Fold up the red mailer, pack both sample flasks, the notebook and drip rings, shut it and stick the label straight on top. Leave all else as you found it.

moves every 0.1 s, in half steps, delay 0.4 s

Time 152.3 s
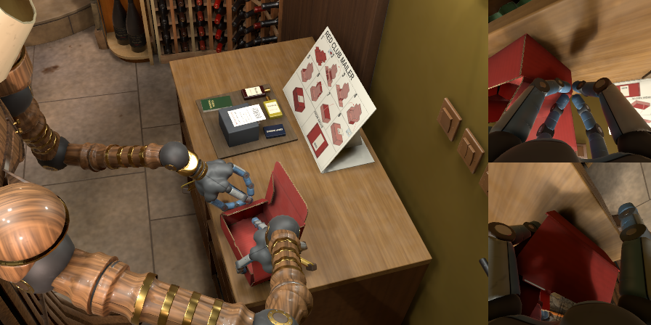C550 R512866472490596528405499470137t500418678i621500675m507575679r377500675e507749362 L495859522569572504452542577018t500521679i515505676m498483677r480500679e350837547

L512524481525482509500i519483507m510480508
Li520482507
L509526486504492499500i522477507
Li524476507m511480508
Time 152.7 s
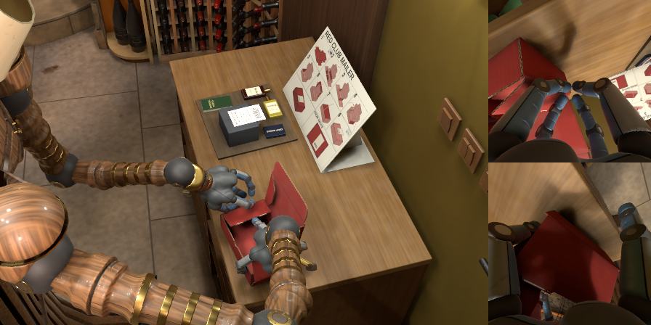C550 R512866472490596528405499470137t500418678i621500675m507575679r378500675e507749362 L496859521562574527444519580021t500521679i515506676m500480677r480500679e359842532

Li525474507
Li526473507m511480508
L509516489i528472507
L509502489i529471507m511480508
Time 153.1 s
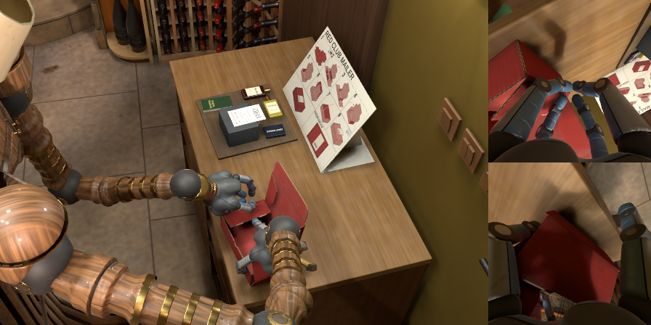C550 R512867471490595528405499469137t500418678i621500675m507575679r379500676e507749362 L496859521557573537439506579021t500521679i514508676m499480678r480500679e363844521

L509494486i528474507m510480508
L509488478i524473505m507481507
L505490473499494496500i519472503m505484505
Li514471501m504489503
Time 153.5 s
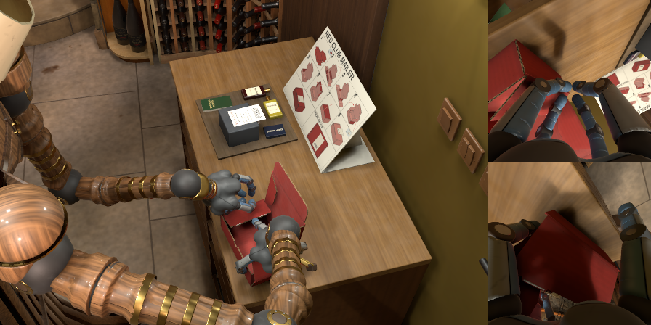C550 R512867472490595528405499469138t500417678i621500675m507575679r379500676e507749362 L496858521557573538439506579022t500521679i516507677m501479679r480500679e363844521

Li511470500m503495501
Li509470500m502500500
Li510471500m502504498
Li510471500m501507497
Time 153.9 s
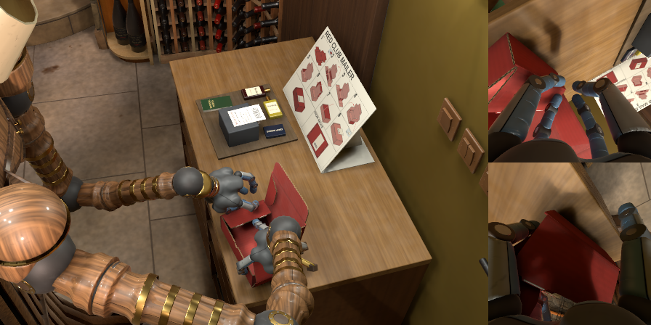C550 R512867471490595528405499469138t500417678i621500675m509575679r380500677e507749361 L497855521556573539439504579033t500521679i530505682m507468684r480500679e364844515

Li513477500m500508496
Li515483502m493509496
Rm500477498 L498502504i506498501m492508497
Rm503477498 Li502504502
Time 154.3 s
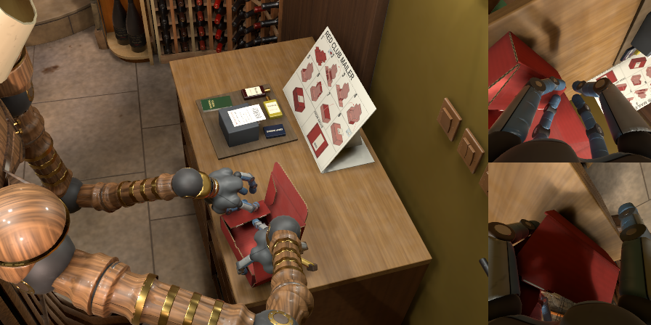C550 R512866471490596528405499469138t500417678i621500675m508575679r380500676e507748361 L497854520556573539439505579035t500521679i522495680m508466684r480500679e364844513

Li499508502
R496498501 Li496511501
Rt500519499m504477497 Li495512501
Li494511500
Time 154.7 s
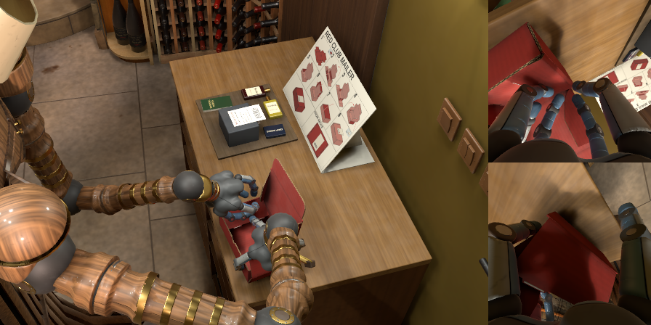C550 R511866473490596528406500467138t500418679i621500675m501576679r378500675e508749363 L498855518556573539437507578025t500521679i531471679m503476680r480500679e364845512

R497500500 Li495510499
Li496509499
Li497507499
Li498506500
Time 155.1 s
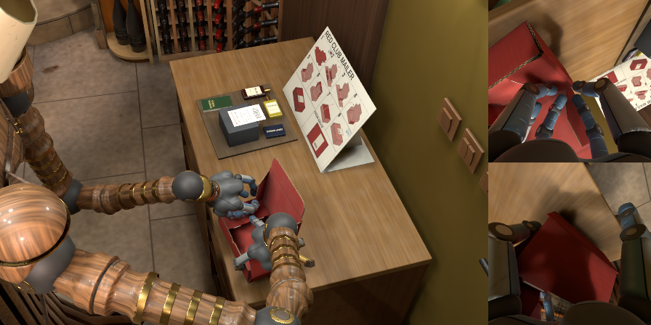C550 R510866474490595528405500467138t500418679i621500675m503576679r378500675e508749363 L498855518556573539437507577023t500521679i527481680m500479679r480500679e364844512

Rt499519499m502477498 L500504503500502500500i499505500
L503514506500504500500i499506500
L503520506500506500500i501507500
Rt499519499m503477498 L504522504i504507502
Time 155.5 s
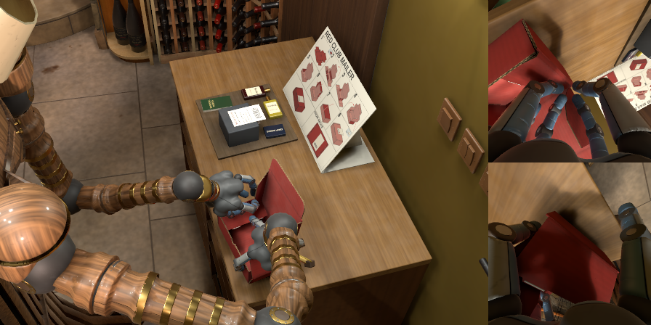C550 R510866473490595528405500467138t500418679i621500675m505576679r378500675e507749363 L498855518556572540437507577023t500521679i521493679m500479679r480500679e364844512

L504524507i508507504e497500508
L503524506i511507505e497500508
L501520507i514507507e497500508
Rt499519499m504477498 L500516506500502500500i516507507e497500503
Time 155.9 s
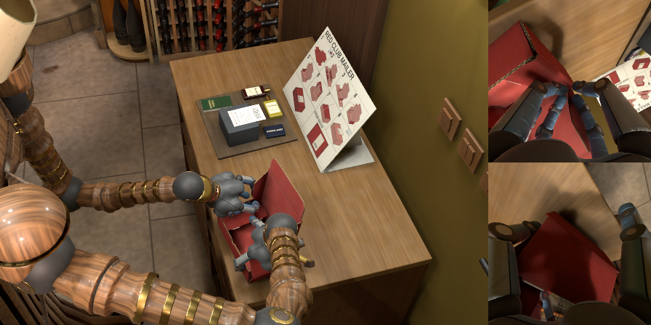C550 R510866473490595528405500467138t500418679i621500675m505576679r378500675e508749363 L499857519557573538439507579022t500521679i514497676m500479679r480500679e364844515

L501514504i518508509r499499501e500502500
Li520508509e500502500
R499498501499498499500 Li522509510
Lt500501501i523509510
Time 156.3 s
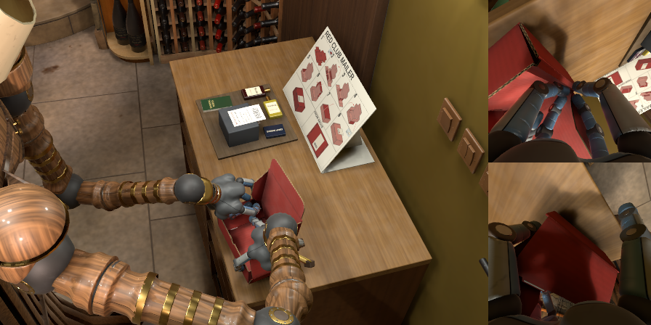C550 R510866473490595528405500468138t500418679i621500675m505576679r378500675e508749363 L499860519558572538440507579022t500520678i511498674m500479679r480501679e364844517

Rt499519499m505477497 L500514506i524509510
Li524510509r499498500
L501518507t500502501i525511509
L501524510i524512509
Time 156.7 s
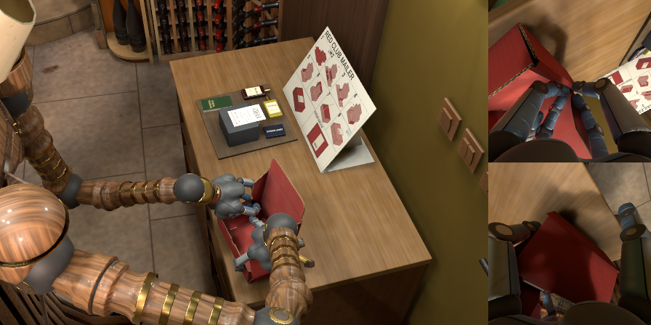C550 R510866474490595528405500468138t500418679i621500675m506576679r378500675e508749363 L500860519558572538440507580022t500520678i513498675m500479679r480501679e364844517

Rt499519499 L501526510
Rt499519499 L498518507i507509502
Rt499519499m505477497 L497522506t500499500i501507500
Rt499519499 L500528506i498507499
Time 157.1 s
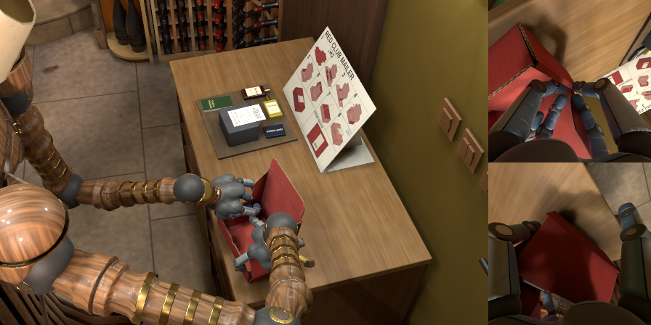C550 R510866474490596528405500468138t500418679i621500675m506576679r378500675e508749363 L500860519558572538440507580022t500520678i524498680m500479679r479500679e364844518

Rt499519499m506477498 L501528507i496507498
Rt498520499 L501526507t500498499i494506497r504499500
R500498500t499520499 Li493505497r505499500
Rt499520499m507478498 Li491505496m502501500r506499500
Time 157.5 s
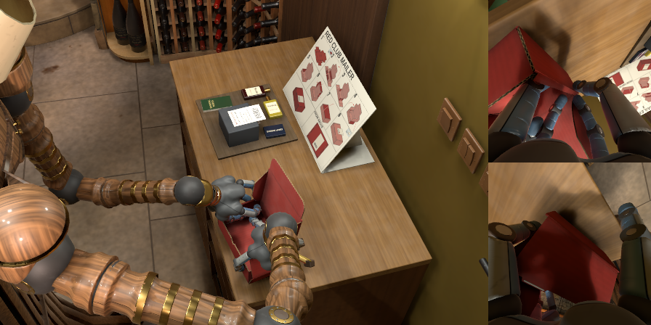C550 R510866474490596528405500468138t500418679i621500675m506576679r379500676e508749364 L500863519559571538440508580024t500522680i535502685m499479679r477500679e363844522

Rt499520499 Li489504495r507499500
Rt498520499 L503528509t500498499i487504495r508500500
Rt498520499 L501534510t500497498i487504494m503500499r509500499
Rt498520499 L501536510i487504494
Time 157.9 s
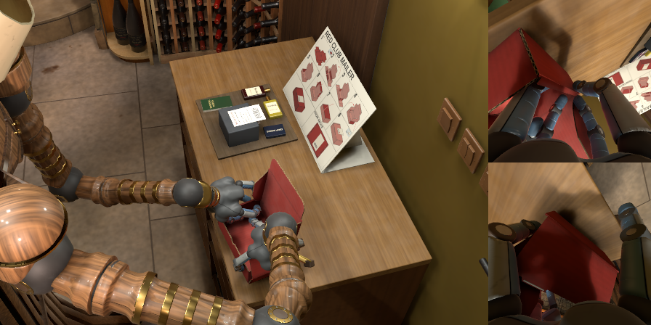C550 R510866474490596527405499468138t500418679i621500675m506576679r380501677e508749364 L500863519560570538440508580023t500522680i532502683m499479679r475500679e363843523

Rt498520499 Li488504494r511500498
Rt498520499
Rt498520499 Li491505495m503499501r513501498
Rt498520499 Lt500497499i491505496r514502498
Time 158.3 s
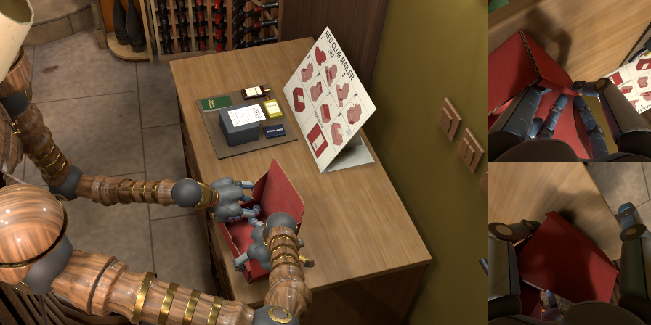C550 R510866474490596527405499468138t500418679i621500675m506576679r381501677e508749364 L499863519561570538440508580022t500522679i525501680m499480678r474499680e362843524

Rt498520499 L504528510498500510500m504498501r515502497
Rt498520499 L504522510500498511500
Rt498520499 L503514509501498510500r516502495
Rt498519499 L501508507501498510500
Rt498519499 L500508511501496510500t500496498i493506497r515503494
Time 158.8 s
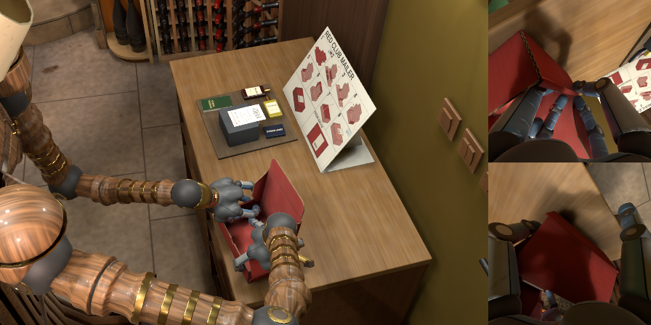C550 R510866473490596527405499468138t500418679i621500675m506576679r381502677e508749364 L499863519561569538440508580022t500522679i520500678m499480679r475499680e362843525

Rt498519499 L495510515503494509500m501498501r514503494
Rt498519499 L494512517504494507500r513503494
Rt498519499 Lm500499500r512505493
Rt498519499 L495512513t500498499i493509496
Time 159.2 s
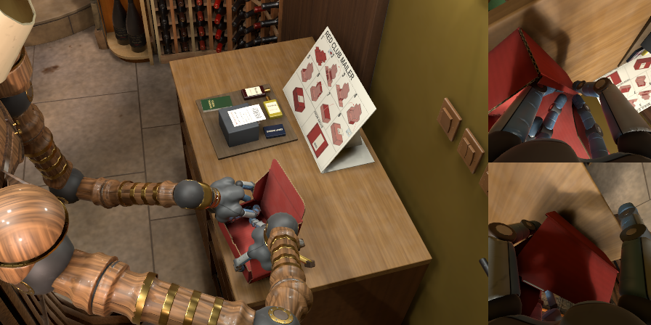C550 R510866474489596528405499468138t500418679i621500675m507576679r381501677e508749364 L500863519559570540439506579022t500521679i520499679m502480679r478499681e363844521

Rt498519499 Lm499500500r512506493
Rt499518499m504480498r495500498 Li493510497r513507493
R500500492t499508500m502491500r498500499 L497514508t500499500i493511497
R502500485t500499500m500500501r499500500 L498516504r513508493
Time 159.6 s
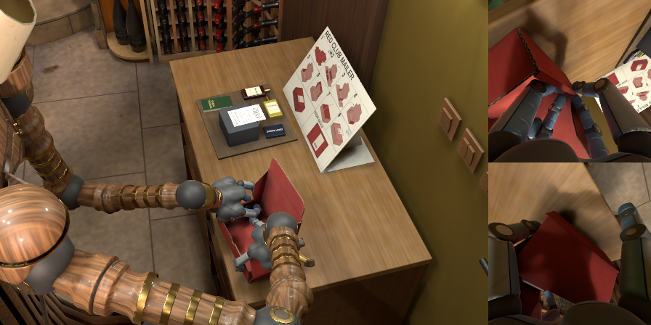C550 R510866474490596528405499468138t500418679i621500675m507576679r381500677e508749364 L500862520556571543437503577021t500520678i521497679m502479679r479497680e364844516

R508498476t500499500m501501500r502500501 L498516504i494511497
R511496471t500499500m501501500r501500500e495492480 Lt500499499i495511497r514508492
R511486471t500499500m501502499e495482477
R511470468t500496501i505500497m500505500r492500496 Lt500497498r515506492
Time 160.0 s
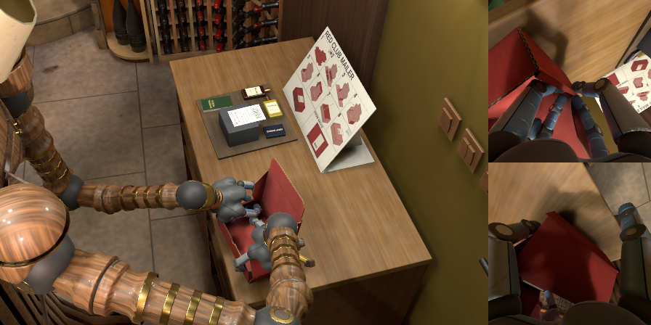C550 R510866473490596528406500467139t500417679i621500675m506576679r380500677e508749363 L500863520556571543437503577021t500520679i520498678m500479679r478498680e364844516

R511450471t500485501i514500491m496517500r487500493 L497512508501498504500i496509498r516505492
R508434473t500485500i514500491m495518500r480500488 L495512510503494506500t500494498i497508498
R509424478i514500490m495513499r478500485e491452470 L497514508t500493497r517503492
R508420479t500497499i513500490r485500489e491446473 L497518506i498508499
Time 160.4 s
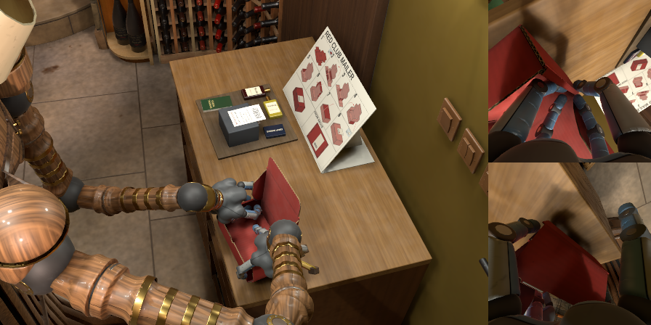C550 R513864466490596528406500467144t500415679i621500675m507579679r386500680e506746359 L500863519556570544437502577025t500523680i519501678m500479679r477501679e364844515

R508418482t500501500i510500492m498501500r493500494e488448473 L497524503t500492496r517503491
R506420483t500503500i507500494r494500494e487452474 L497528503t500491496r518502491
R505446487t500504500r493500494e489468480 L497530503t500491496i499507500
R502478496 L500534503t500490496i500507500r520502491
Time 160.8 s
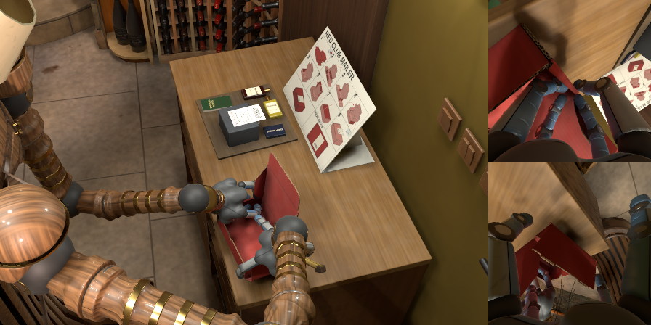C550 R516849460491596528406500467177t500399679i637500665m502596679r365500667e504737351 L500863520554570546435500576026t500524680i519501678m501479679r477502679e365845510

Rr496500497 Li501507501r521503491
L498534507t500490495i502507501
Lt500490495i503507501r522504491
Li504507501r523504490
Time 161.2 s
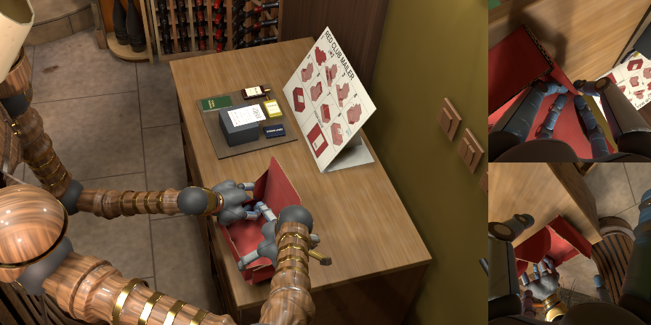C550 R517835456491596528406500467174t500403679i645500658m500597679r356500659e501726345 L500863519555569547435500576025t500523680i517501677m501479679r476501679e365845512

Lt500489495i505507502r524504490
Li505507502
R500500503 L498534507495498510500t500489495i506507503r525504490
R501500504 Lt500489494r525504489
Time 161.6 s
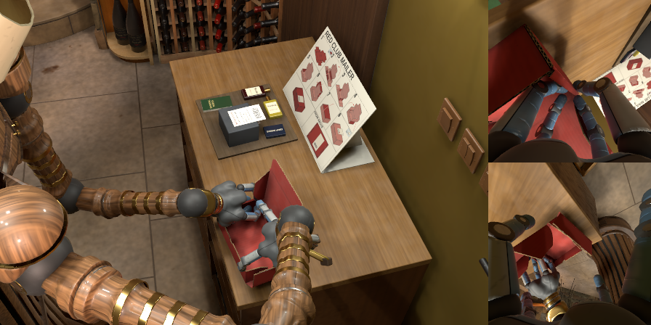C550 R517835456490596527406500467173t500404679i646500658m500597679r354500657e501726345 L500863519556568548435500576024t500522680i517500677m501479679r476500679e365845514

Li507507503r526505489
Lr526505488
Li507507503
Li507507503r527505488
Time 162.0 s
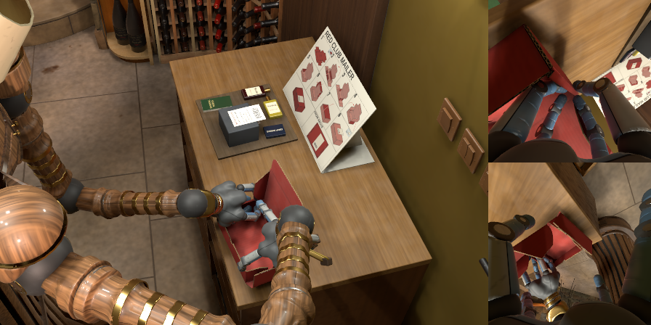C550 R517835456490596527406500467173t500404679i646500658m500597679r354500657e502726345 L500863519556567548435500576023t500522680i518500678m501479679r476499680e365845514

L500532508t500488493r527505487
R500500503 L500520508494502511500
L498510507497504514500r527506486
L497504506502508514500r527506486
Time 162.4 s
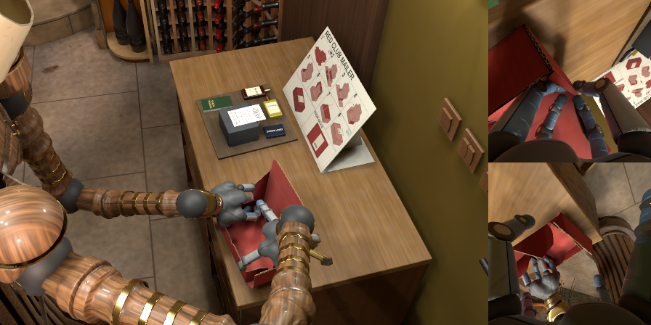C550 R517835457490596527406500467173t500404679i646500658m500597679r354500657e502726345 L500863519556567548435500576023t500522679i520500678m501479679r477499680e365845514

L496502504508512517500
L493500504512516519500i501508501
L493504501515516516500i498510499r521503487
L493506501510510510500i496511498r515501490
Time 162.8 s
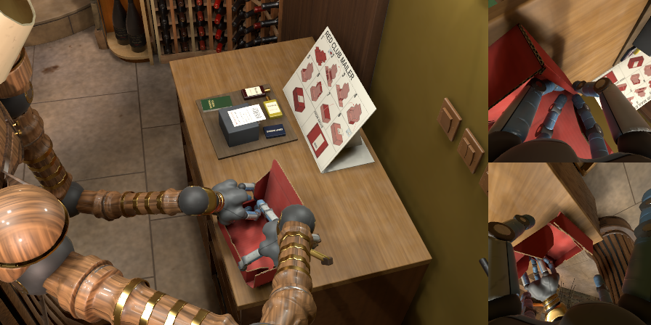C550 R517835457490596527406500467173t500404679i646500658m500597679r354500657e502726345 L500863519555569547437497578022t500521679i524499680m501479679r480500679e365845510

L494508503t500492496i494512497r511500492
Li492513497r509499494
Lt500493497i491513496r506498495
Li490514495r504498497
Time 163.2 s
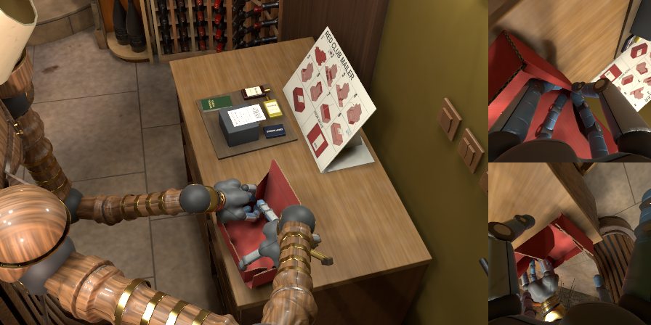C550 R517835457490596527406500467173t500404679i646500658m500597679r354500657e501726345 L500861519554570548447484583020t500518677i528496682m501479679r490505675e365845504

Lt500494498i489515495r503497498
Li488515494r501496499
R496500501 Lt500495498i487516493r499495500
Li487516493r497495501
Li487517493r495495502
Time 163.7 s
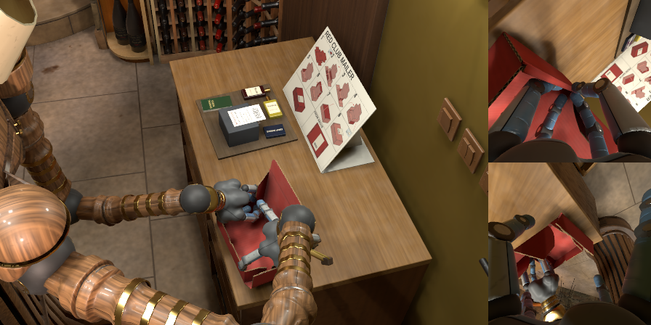C550 R517835457490596527406500467173t500404679i646500658m500597679r354500657e501726345 L500862519553570547448483584020t500518677i527496682m501479679r490505674e365845504

Lt500495498i488517493r494496503
Lt500496498i488517493r493497503
L496506504501500501500i488517493r493498504
Li489517494r493499504
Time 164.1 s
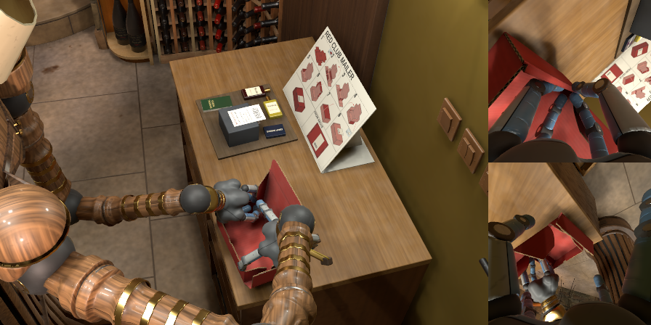C550 R517835457490596527406500467173t500404679i646500658m500597679r354500657e501726345 L500862519553570547448483584020t500519678i524497680m501479679r489501674e365845503

Li492517495r494500503
Lr495500502
Li493517495
L497508506499498501500
